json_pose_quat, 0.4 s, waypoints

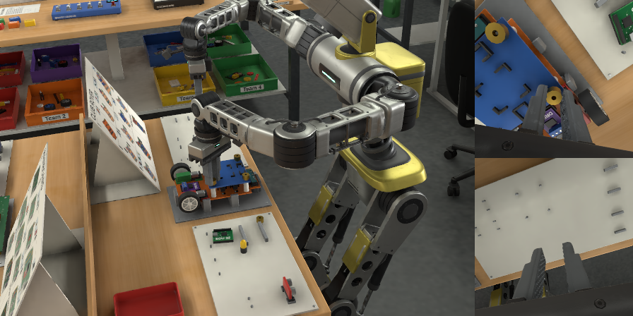R 378 -342 151, 0 0 -100, -19 -98 0, 23. L 451 33 91, 0 0 -100, 84 54 0, 18. Base. Camera 769 1293 948, -25 -81 -53, -95 32 -5
{"right": {"position": [0.378, -0.342, 0.151], "rotation": [0.001, 0.996, -0.093, 0.002], "gripper": 0.023}, "left": {"position": [0.451, 0.033, 0.091], "rotation": [0.000, 0.479, 0.878, 0.001], "gripper": 0.018}, "base": [0.000, 0.000, 0.000]}

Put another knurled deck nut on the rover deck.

{"left": {"position": [0.451, 0.033, 0.089], "rotation": [0.000, 0.483, 0.876, 0.001], "gripper": 0.033}, "base": [0.000, 0.000, -0.001]}
